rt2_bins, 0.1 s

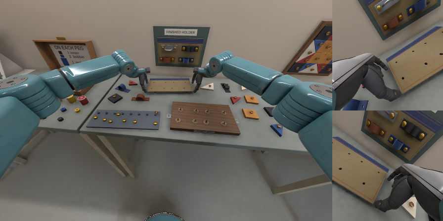R 771 -102 20, 4 21 -98, 100 7 6, 47, tips 15 4 123, 15 89 124, 6 44 75. L 743 174 20, 8 -20 -98, -99 -12 -5, 47, tips 15 -5 124, 15 -89 124, 6 -44 74. Base. Head 5 46. Camera 207 8 379, 70 7 -72, 9 -100 0

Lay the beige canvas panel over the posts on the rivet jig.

0 128 131 128 128 128 128 130 128 128 128 128 128 128 128 128 128 128 125 128 128 128 128 131 128 128 128 128 128 128 128 128 128 128 128 128 128 128
